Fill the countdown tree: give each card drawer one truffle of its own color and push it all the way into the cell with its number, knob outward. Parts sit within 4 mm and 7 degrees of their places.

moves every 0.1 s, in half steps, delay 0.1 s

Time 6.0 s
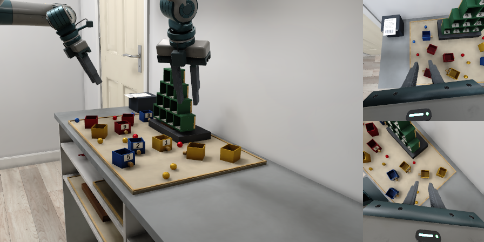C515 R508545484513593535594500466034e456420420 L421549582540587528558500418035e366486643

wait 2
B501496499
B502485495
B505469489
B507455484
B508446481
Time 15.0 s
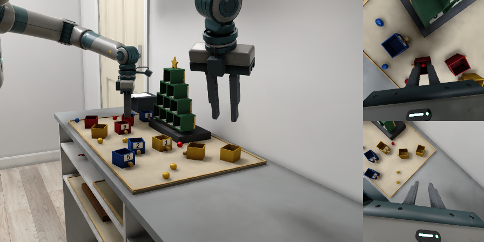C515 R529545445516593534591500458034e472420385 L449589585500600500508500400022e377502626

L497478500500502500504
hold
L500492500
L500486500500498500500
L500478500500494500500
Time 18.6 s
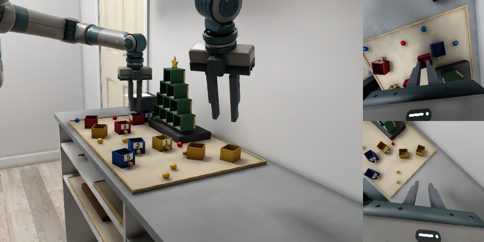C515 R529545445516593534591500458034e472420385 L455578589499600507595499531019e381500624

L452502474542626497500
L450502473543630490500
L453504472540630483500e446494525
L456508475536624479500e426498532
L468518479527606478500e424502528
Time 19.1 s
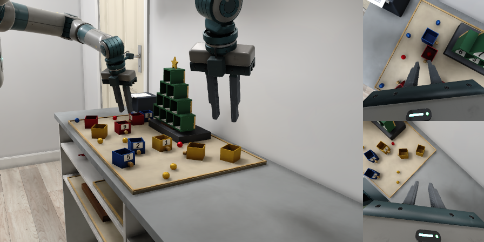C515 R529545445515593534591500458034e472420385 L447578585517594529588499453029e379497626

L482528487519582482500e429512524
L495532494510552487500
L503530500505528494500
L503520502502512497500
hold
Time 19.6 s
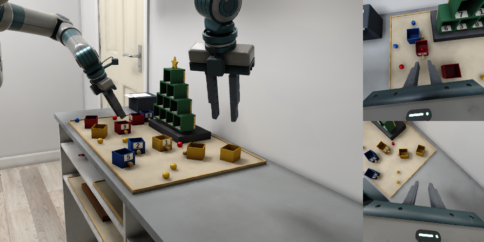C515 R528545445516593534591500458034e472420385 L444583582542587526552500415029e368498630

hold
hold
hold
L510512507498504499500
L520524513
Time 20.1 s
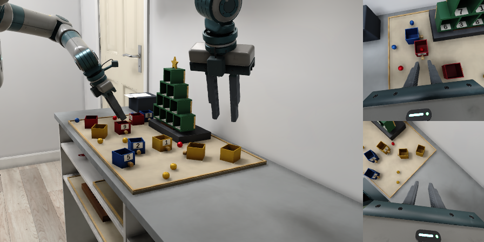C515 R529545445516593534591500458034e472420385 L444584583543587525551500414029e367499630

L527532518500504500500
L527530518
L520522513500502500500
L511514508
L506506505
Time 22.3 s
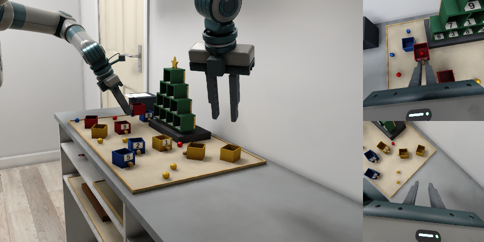C515 R528545445516593534591500458034e472420385 L452578580544587524549499413012e373495628

L530502420500498500500e589516454
L534500441
L538500463
L536498485
L530498497
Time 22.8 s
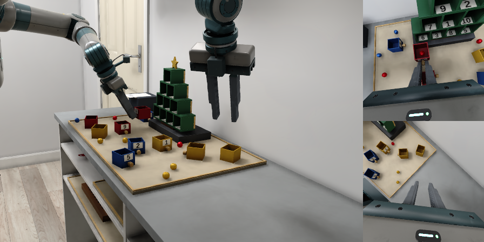C515 R529545445516593534591500458034e472420385 L458578566543587525550500413012e389498621

L518498503
hold
hold
hold
hold
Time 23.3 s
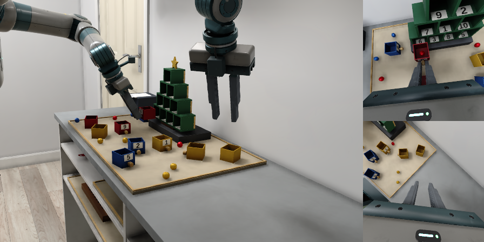C515 R529545445516593534591500458034e472420385 L463578566543587524549500413012e391498620

L504500505
L510500507499498502500
L516500512
L524498515
L536498522e507490498
L545498526e512486494
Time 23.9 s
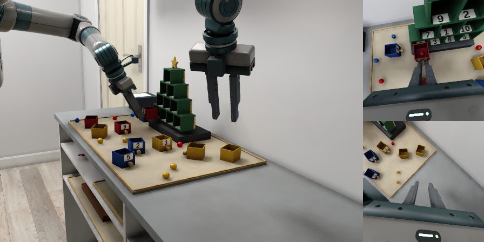C515 R529545445516593534591500458034e472420385 L465579568542587524550500414012e391498620

L552498531e512488494
L553498532
L546498529
L535498524
L521498516
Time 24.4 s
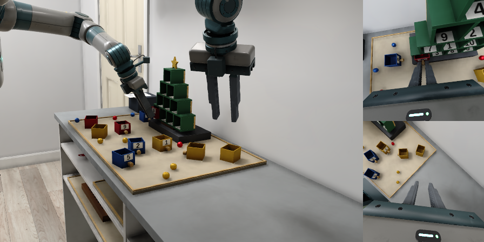C515 R529545445516593534591500458034e472420385 L475579573542588524550500414012e393496619

L511498508500500500510
hold
hold
hold
hold
hold
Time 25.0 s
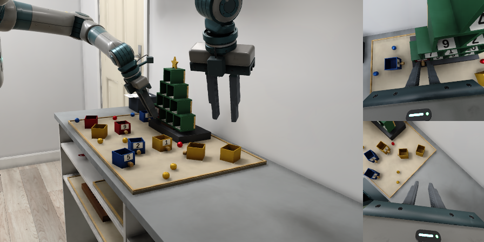C515 R529545445516593534591500458034e472420385 L477579575542588524550500413022e394496618

hold
L484496491
L472492477
L472490451496494505500
L485488426493488512500e557494460
L521490396486478522500e597498428
L557492373481470528513e625500396
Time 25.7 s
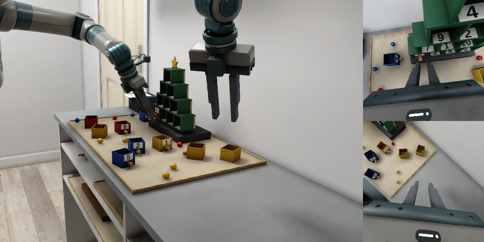C515 R528545445516593534591500458034e472420385 L474578569540589524552500415022e396496617

L583492355475464534500e641504368
L595492346471462536500
L599492342468460533500
L596490345467460530500
L586496362468464526500
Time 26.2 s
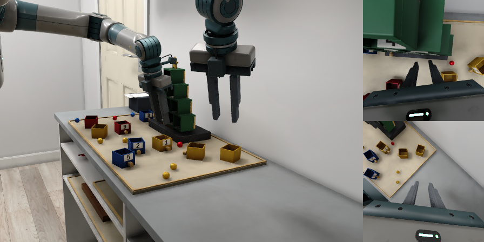C515 R529545444516593534591500458034e472420385 L489577544516597516569500428035e420497594

L571502386474472521500
L548512423480480513500
L528516456
hold
L504506495
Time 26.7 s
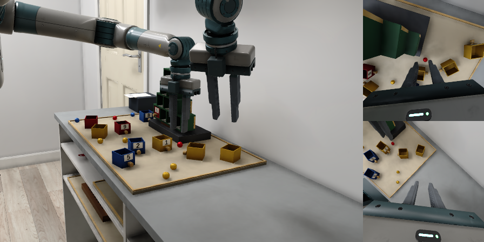C515 R529545444516593534591500458034e472420386 L502578523500600501581501442035e433501572

hold
hold
hold
hold
L498522503
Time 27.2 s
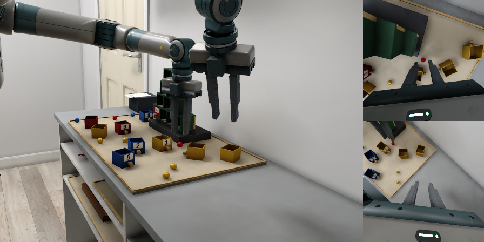C515 R529545445516593534591500458034e472420385 L503579522500600500582500443035e433502571

L498544503
L498562503
L499564502500500500500
L499550502
L497534500
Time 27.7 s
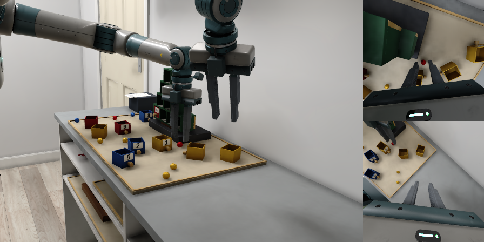C515 R529545445516593534591500458034e472420385 L503586523500600500582500443035e433506570

hold
hold
hold
L497498500500498500481
hold
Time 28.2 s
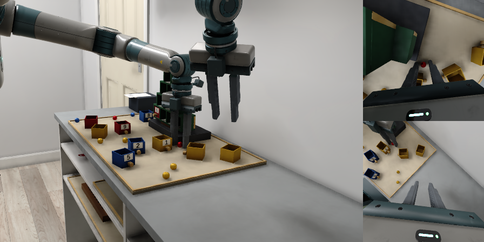C515 R529545445516593534591500458034e472420385 L503591523500600500582500443035e433509569

hold
L497498500500500500500
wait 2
L496480502
L496462502500502500500
L499434502500508500500
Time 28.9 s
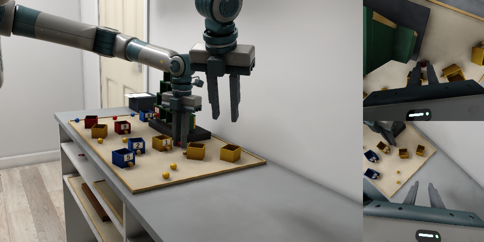C515 R529545445516593534591500458034e472420385 L503590523500600500582500443018e433509569

L495418504500518500500
L478422509500536500500
L454440518498550499500
L416458535498558499500
L380472553499556502500
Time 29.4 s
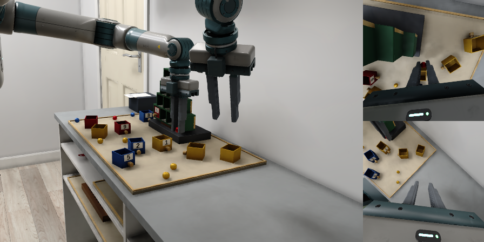C515 R529545444515593534591500458034e472420385 L500578524501600500571500429018e432501574

L353478570499544502500
L340484580499530502500
L339492592
L344498598
L353506603
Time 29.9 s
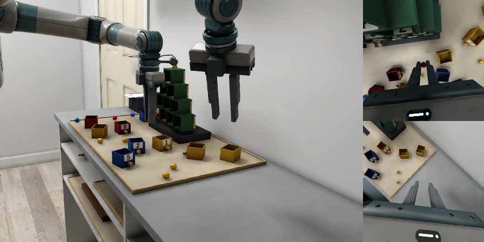C515 R529545445515593534591500458034e472420385 L474574537502600500551499414018e417499597

L364512605e380498603
L385518597
L409520584
L440518560
L464516535
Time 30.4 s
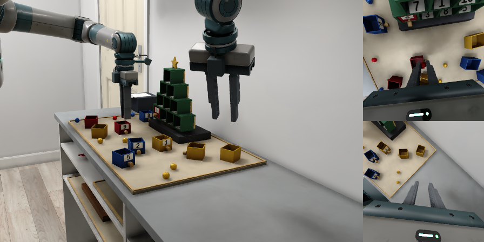C515 R528545445516593534591500458034e472420385 L451577555501600500551499414018e395499617

L482510517
hold
hold
L496500502
hold
hold
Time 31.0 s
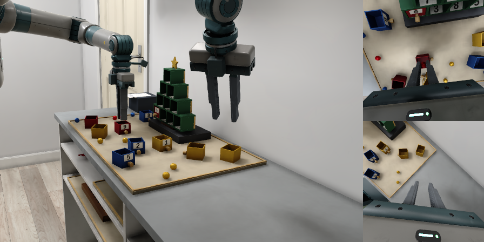C515 R529545445516593534591500458034e472420385 L448579559500600500551500414018e390500620

L499506502502500501500
L499516502
L499530502
L499542502
L499546502
L497546500
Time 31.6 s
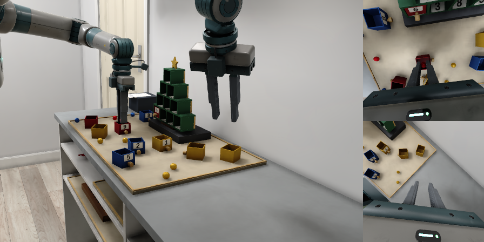C515 R529545445516593534591500458034e472420385 L448582559499600500551501414018e391502619

L497536500
L497526500
L498514499
L498508499500500500503
hold
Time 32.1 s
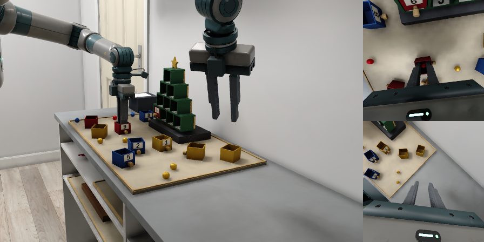C515 R529545445516593534591500458034e472420385 L448589559499600500551501414018e390506619

L497500500
L497488500
L497476500
L499474502
L497478500500500497504
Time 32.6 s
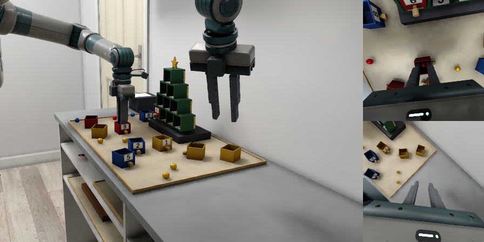C515 R529545445516593534591500458034e472420385 L448589559499600500551501414021e391506618

hold
L497492500
L497486500500500500500
L501480498500502500500
L508478493500512500500
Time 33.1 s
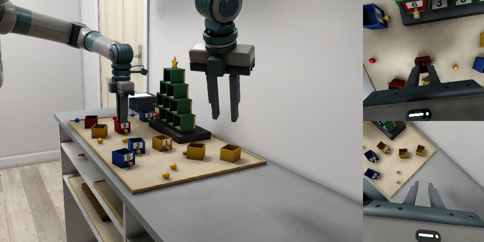C515 R529545445516593534591500458034e472420385 L448586559500600500551500414023e390505619

L518482486500526500500
L534490475500548500500
L551494466500568500500e556486465
L568498453500592500500e576484449
L580498443500608500500
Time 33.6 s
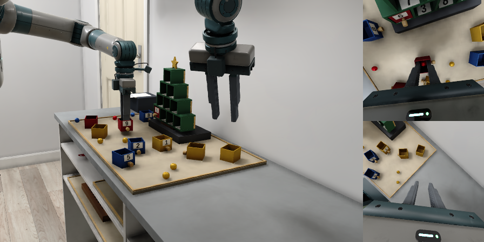C515 R529545445516593534591500458034e472420385 L453583556500600500533500406023e395503616

L583498440500610500500
L578498443500604500500
L564502455500586500500
L547508468498566499500
L528514479498542499500
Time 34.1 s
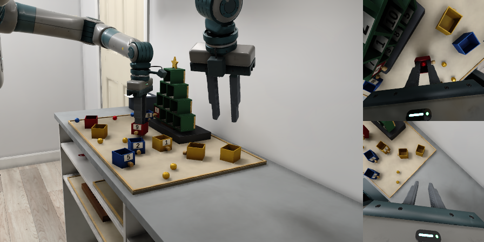C515 R529545444516593534591500458034e472420385 L468583546499600501468500405023e410500605

L516516489498524499495
L506512495
hold
hold
hold
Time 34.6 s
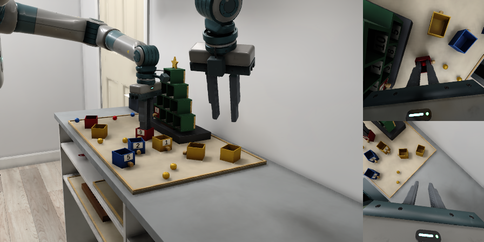C515 R529545445516593534591500458034e472420385 L472586543499600500450500413018e413501602

hold
L497486500
L497474500
L497458500
L497450500
L495454496498490496500
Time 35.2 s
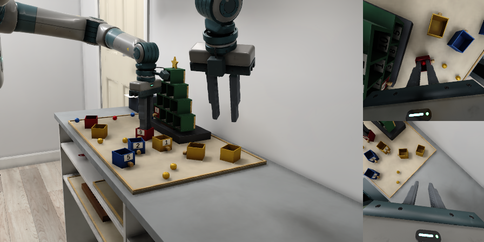C515 R529545445516593534591500458034e472420385 L472583543500600500450500413018e413500602

L492464491496474492500
L486480482495448484500
L480490473494422475500
L476498462495402466500e470574513
L474500458497388460510e473624492
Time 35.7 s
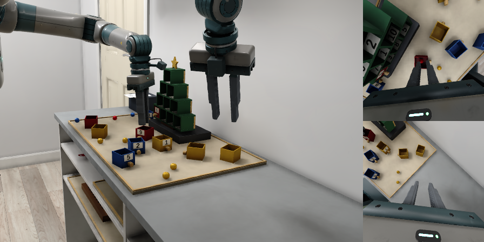C515 R529545445515593534591500458034e472420385 L470578540508600499476501403018e410498605

L474502455501382458500e489648464
L476502459507378458500e512632437
L476502459514378458500
L476502459519378462500
L478510466522390467500e574546381
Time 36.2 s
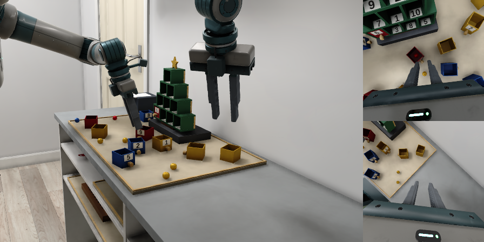C515 R529545445516593534591500458034e472420385 L466578532529594517549501413028e409520599

L484522478522406474500e572512397
L492530494519432482500e560484427
L498530506513458490500e538476459
L500524510e520480483
hold
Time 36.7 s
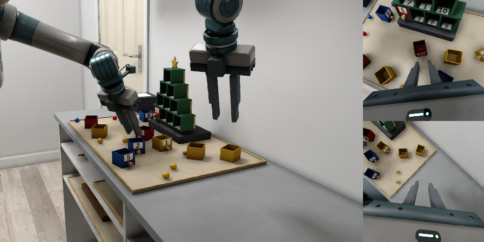C515 R529545444515593534591500458034e472420386 L464583529526587543586500449028e421524582

hold
hold
hold
L504512511499498502500e501486506
L509524522e503472512
L513530530e505460516
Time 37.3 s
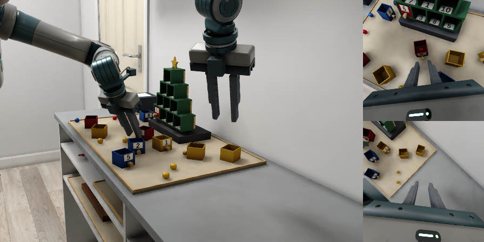C515 R529545444516593534591500458034e472420385 L464585530525586544587500451028e422522581

L513530530e508454516
L510520523e508456513
L506512515e508464506
Le506476502
hold
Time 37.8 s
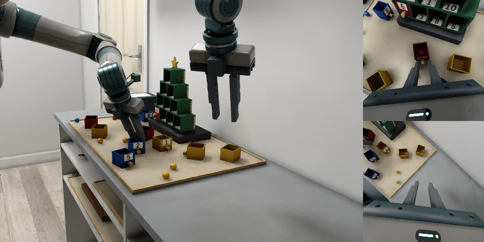C515 R529545445516593534591500458034e472420385 L467590535524587544587500451028e423515584

hold
L497500500498498499472
hold
hold
L497498500500500500500
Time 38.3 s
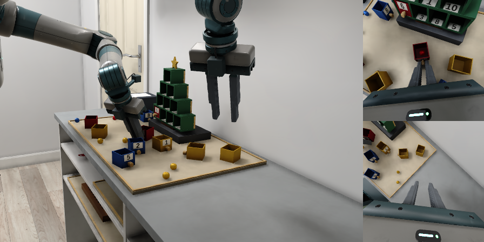C515 R529545445516593534591500458034e472420385 L467590535524587544588500452012e424513584

hold
hold
L497482500
L499462502e510458503
L498430506500506500500e513420512
L496406512500512500500e508402523
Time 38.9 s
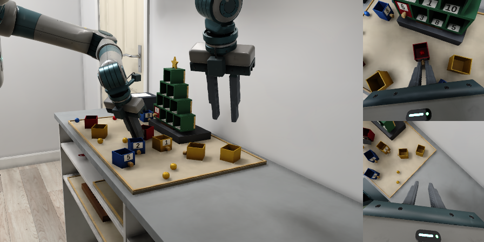C515 R529545445516593534591500458034e472420385 L467589535524587543588500452012e424512584

L492398524500524500500e490400543
L490398537499534502500
L489400552500548503500
L489400562500558503500
L489404564500560503500
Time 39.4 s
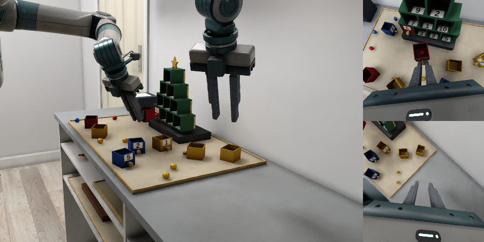C515 R529545445515593534591500458034e472420385 L466571539530587539579500438012e422494592

L493412562499556502500e406434599
L504428558500546500500e416454579
L516444552500534500500
L523466540500522500500
L524478528
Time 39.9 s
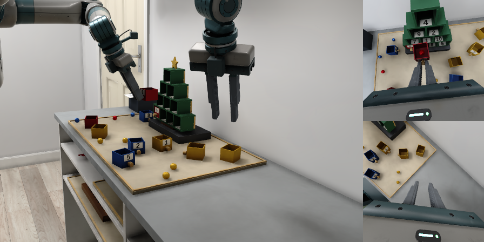C515 R528545445516593534591500458034e472420385 L466556551541587526553501415012e406481609

L515490516
hold
hold
hold
hold
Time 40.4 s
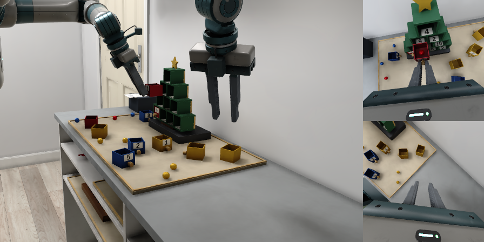C515 R529545445516593534591500458034e472420385 L469553554542587524549501413012e403480612

L502500504
L507500508
L516500512
L522500517
L534498521
L544498528
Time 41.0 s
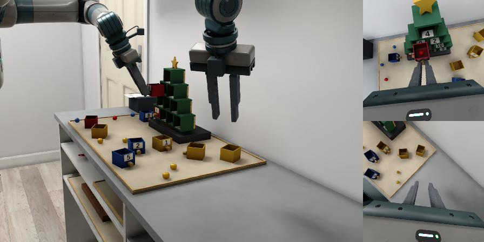C515 R529545445516593534591500458034e472420385 L471554556542588524549501413012e403480612

L552498531e499496502
Re508502503 L553498532
L544498528
L534498521
L522500514
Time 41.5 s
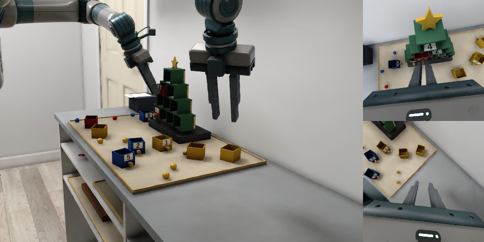C515 R529545445516593534591500458034e472420385 L481554561542588524549501413012e403479612

L513500510498502499510
hold
L500498503
L497498500500500500500
L497498500
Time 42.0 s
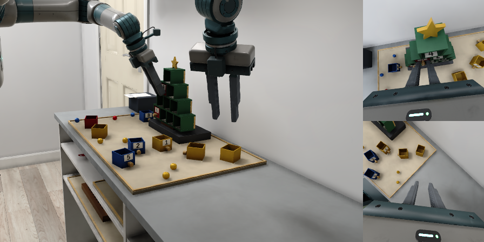C515 R529545445516593534591500458034e472420385 L484554563542588523548500413022e403479612

hold
hold
L482496494
L466494489
L439498492498504503500
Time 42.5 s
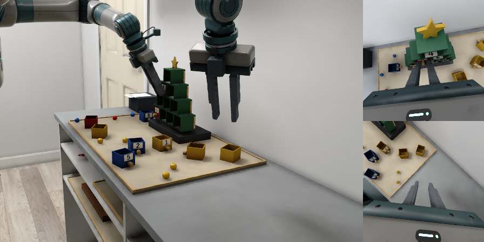C515 R529545445516593534591500458034e472420385 L484554563542588524549501413022e403479612

L418506506496508509500
L403524540491512518500
L393540570488518526500
L388552596484522531500e371514576
L383558610485524534513
